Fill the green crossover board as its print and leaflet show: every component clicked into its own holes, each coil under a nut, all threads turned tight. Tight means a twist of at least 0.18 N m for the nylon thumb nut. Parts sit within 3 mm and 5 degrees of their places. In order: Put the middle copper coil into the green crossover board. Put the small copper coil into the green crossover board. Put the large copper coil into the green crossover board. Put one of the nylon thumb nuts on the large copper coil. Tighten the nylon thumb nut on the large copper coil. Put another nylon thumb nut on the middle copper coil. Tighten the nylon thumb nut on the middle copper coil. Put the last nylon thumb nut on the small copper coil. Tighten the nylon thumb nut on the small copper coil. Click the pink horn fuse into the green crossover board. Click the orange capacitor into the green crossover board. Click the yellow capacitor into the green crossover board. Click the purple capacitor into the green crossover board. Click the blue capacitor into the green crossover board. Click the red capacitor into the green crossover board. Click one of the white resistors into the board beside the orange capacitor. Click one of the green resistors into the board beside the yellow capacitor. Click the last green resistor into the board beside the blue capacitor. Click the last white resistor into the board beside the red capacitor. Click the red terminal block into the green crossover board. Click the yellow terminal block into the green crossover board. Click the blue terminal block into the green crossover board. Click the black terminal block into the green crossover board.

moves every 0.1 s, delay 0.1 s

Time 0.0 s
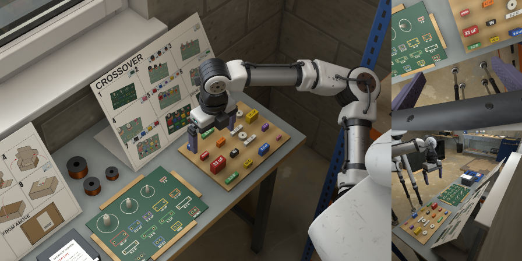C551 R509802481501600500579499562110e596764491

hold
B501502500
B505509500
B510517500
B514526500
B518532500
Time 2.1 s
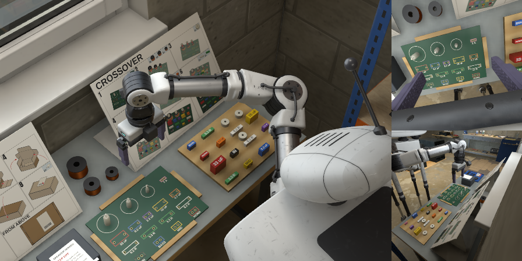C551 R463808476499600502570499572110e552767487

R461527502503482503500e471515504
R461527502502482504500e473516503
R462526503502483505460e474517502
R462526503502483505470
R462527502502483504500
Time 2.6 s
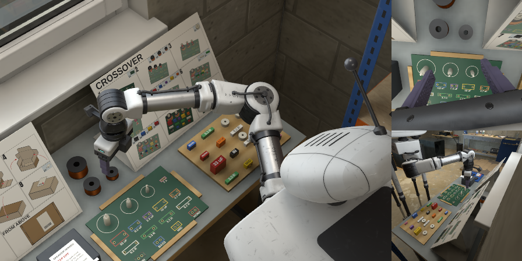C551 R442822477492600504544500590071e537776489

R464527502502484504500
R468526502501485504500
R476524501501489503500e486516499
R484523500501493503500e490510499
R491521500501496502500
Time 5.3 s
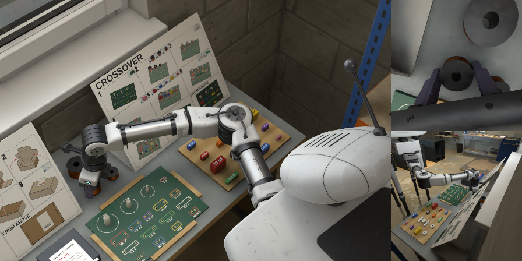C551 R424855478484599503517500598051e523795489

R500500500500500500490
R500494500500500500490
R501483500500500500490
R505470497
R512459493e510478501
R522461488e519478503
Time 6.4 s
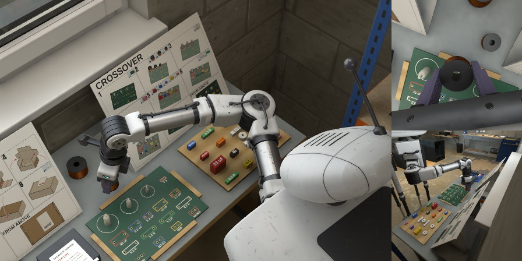C551 R442836468483599504518500598047e538785491

R519507489499501499500
R510511494
R504511498
R501509499
R501505500
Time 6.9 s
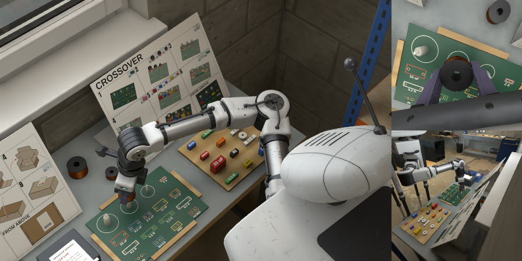C551 R451840463484599503520500598047e545786492

hold
R500499500
hold
hold
R500505500
R501512499
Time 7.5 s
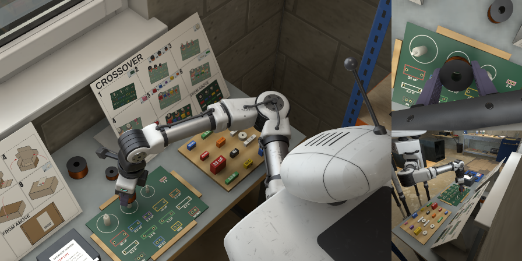C551 R452841463484599503520500598047e545787492

R501517499
R500519500
R500520500e501509501
R500519500e499505500
R500511500e499504500
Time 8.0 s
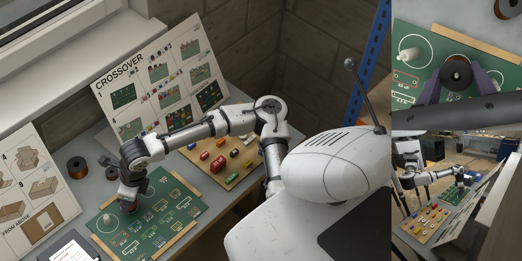C551 R452850463484599503520500598047e545792492

Re500501500
hold
hold
R500500500500500500510
hold
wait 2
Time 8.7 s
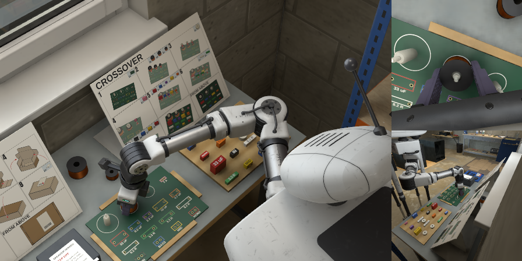C551 R452853463484599503520500598047e545793492

hold
hold
R500498500
R500488500
R500476501
R498471504500496499500
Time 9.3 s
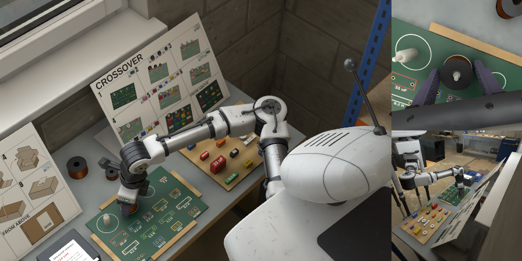C551 R452851463484599503520500598057e545792492

R494473511500490498494
R486483524500478496500
R480493538500466493500e476498498
R476500546501460491500e470500497
R476501547503460492500e465499495
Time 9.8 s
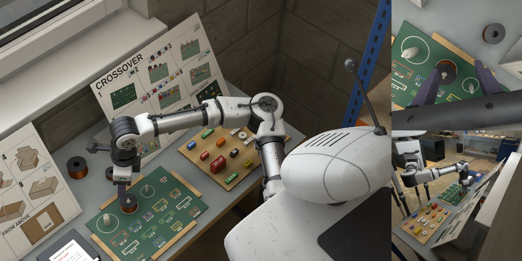C551 R446840472490599498489501599052e540789492

R481504538504467494500
R487507527504477496500
R493514514502488498500
R497520505
R500517500501499500500
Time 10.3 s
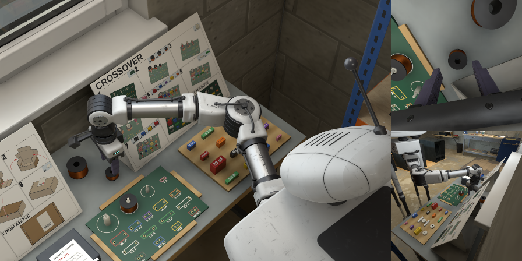C551 R438842489501600499443501582051e527790490

R500510500
R500504500
hold
hold
hold
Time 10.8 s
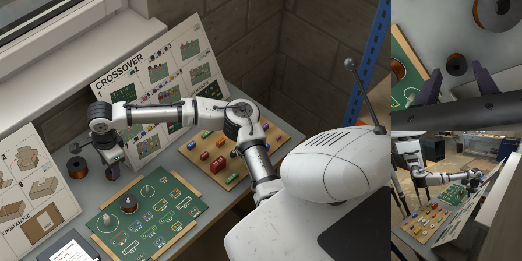C551 R437848489501600500441500581051e527793490

R500507500
R500514500e500503500
R501516500
R501513500
R500508500
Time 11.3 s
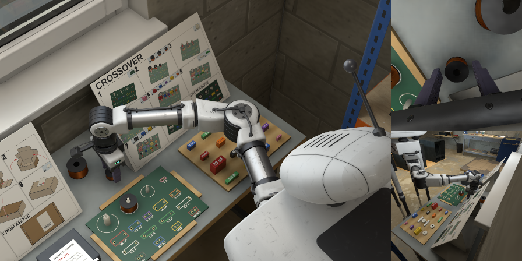C551 R438853489501600500441500581051e527794490

hold
hold
R500499500500500500460
R500499500500500500460
R500500500500500500460
R500500500500500500460
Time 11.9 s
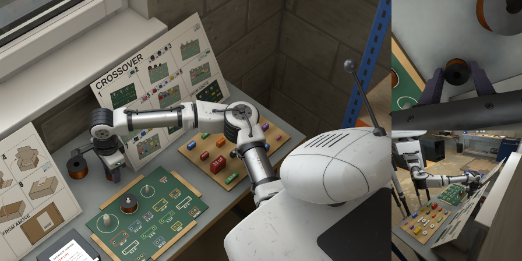C551 R437855489501600500441500581038e527795490

R500500500500500500490
R500500500500500500490
R500498500500500500490
R500488500
R502475499500501500500
R508465496500505500500
R514463492500509500500e513478501
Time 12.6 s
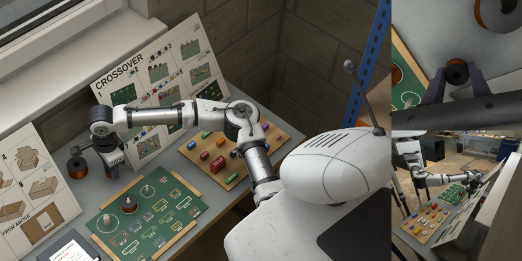C551 R438850489501600500442500581037e527793490

R522473488500514500500
R528486484500518500500
R530496483499519500500
R530498483499519500500e528495502
R530500483499519500500e528494501
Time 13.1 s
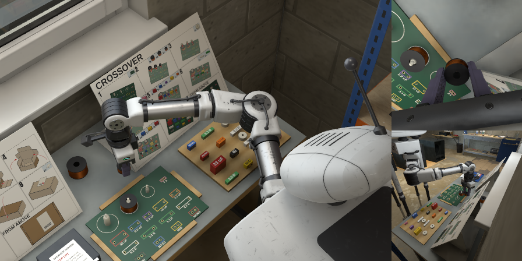C551 R450838483500600501465499594037e539786491

R529501484500519500500
R524501487499515500500
R517503490499511499500
R510508494499507499500
R505513497500503500500
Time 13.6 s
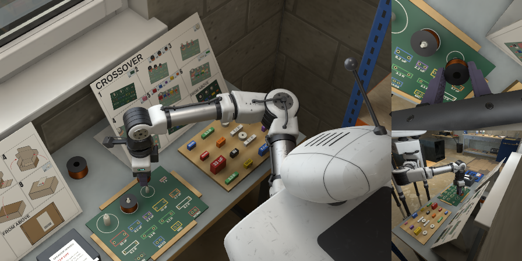C551 R463839475500600500494500600037e551785491

R502512500500501500500
R501508500
hold
hold
hold
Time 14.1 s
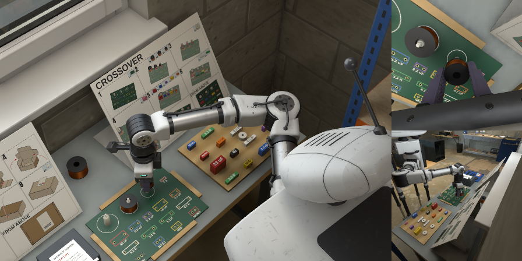C551 R465844475501600500497500600037e552787492

R499504500
R499510500e498501500
R499514500
R500516500
R500516500
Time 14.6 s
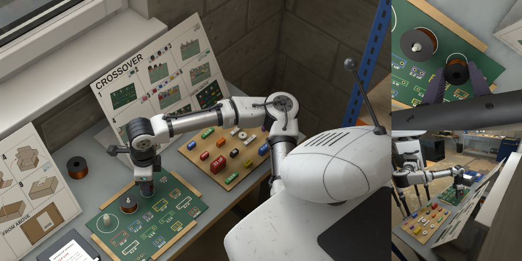C551 R464848475501600500497500600037e552788492

R500515501
R500509500
hold
hold
R500500500500500500510
hold
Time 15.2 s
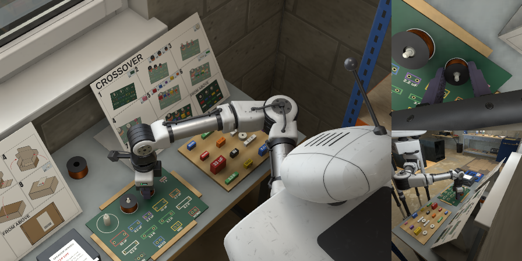C551 R464853475501600500497500600037e552792492

hold
hold
R500498500500500500524
R499488501
R495478502500501501500
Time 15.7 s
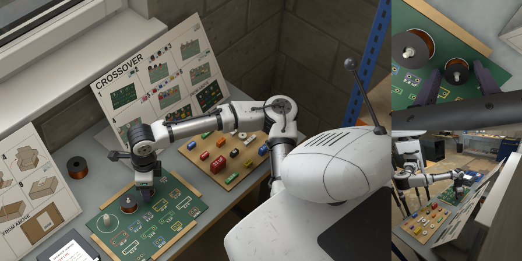C551 R464853475501600500497500600061e552792492

R484472505500502502500e489486499
R472472509500504502500e477484498
R459480514500506503500e468491498
R451491517500507505500e462499497
R446498519501508506500
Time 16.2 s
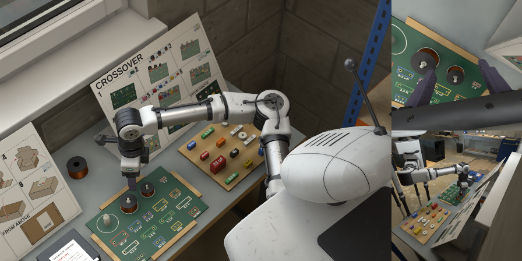C551 R453841479498600500503500600071e543786491

R446500519501508506500
R446500519501508505500
R447501519501508505500e457501489
R452502517502507505500
R460503515502506505500
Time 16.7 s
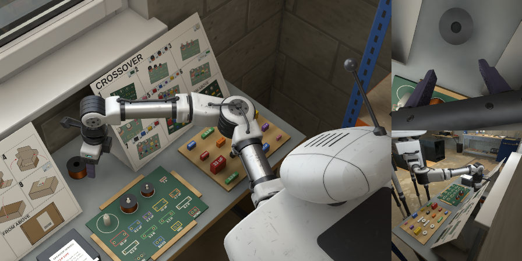C551 R425840489489599501517501599071e521788488

R473507510
R483509506501502502500
R492509503
R498507502
R500504501
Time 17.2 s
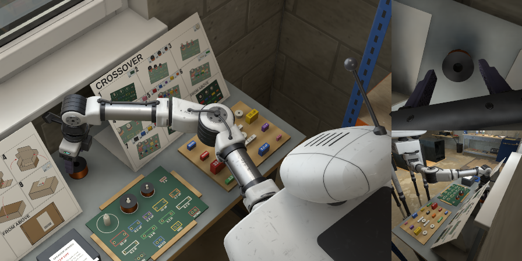C551 R411843493484599504523500597071e510791484

hold
hold
R501507499
R501515499
R500519500
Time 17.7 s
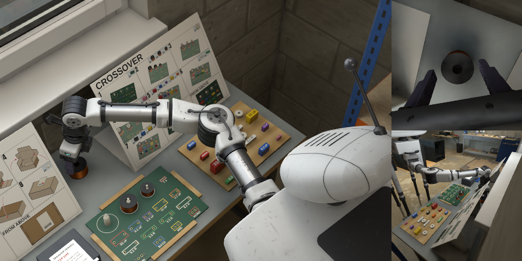C551 R411845493484599504523500597071e510792484

R500518500e502507501
R500516500e501505500
R500513500
R500509500
hold
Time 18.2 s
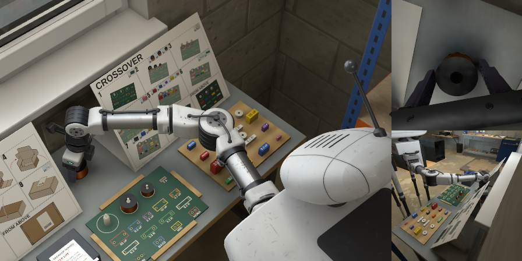C551 R412854493484599504523500597071e511796484

hold
R500500500500500500460
R500500500500500500460
R500500500500500500460
hold
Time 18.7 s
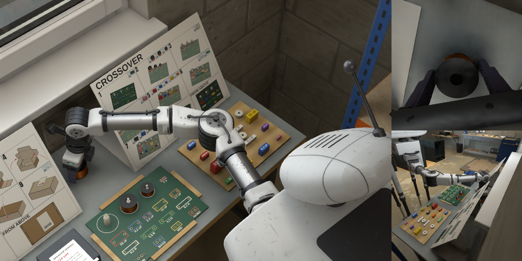C551 R412855493484599504523500597071e511796484

R500500500500500500460
R500500500500500500490
R500498500500500500490
R500489499500500500490
R501477498
R504462493
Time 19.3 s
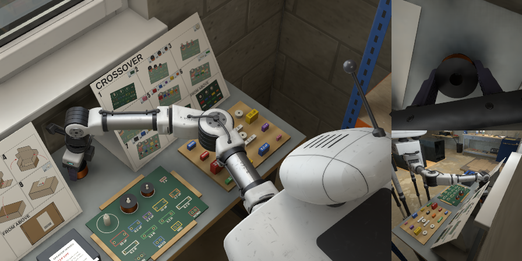C551 R412854493484599504523500597056e511796484

R508454487e510476502
R514459477500499501500e514476504
R519472467500498500500e518483505
R523487460500498500500e521491506
R525493455499498500500e521493506
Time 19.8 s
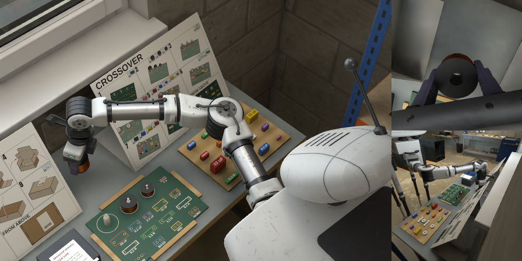C551 R416836486483599504522499598056e516786486

R527497453499497500500e518495505
R527499453e513495503
R526500455499498499500e511494502
R524500458499498500500e508495501
R519501466500498500500
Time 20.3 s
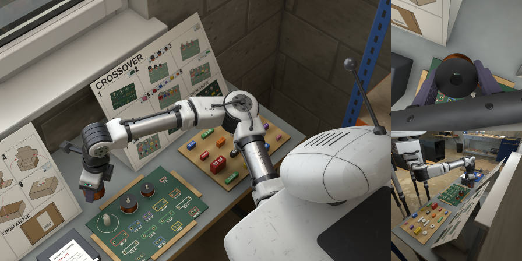C551 R430834462483599504518499598056e525783488

R514504475
R508508486499499500500
R504511494
R501509498
R500506499
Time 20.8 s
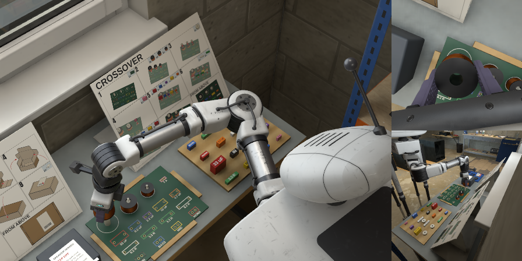C551 R438838449483599503516500599056e527784489

hold
hold
hold
R501503501
R501507502
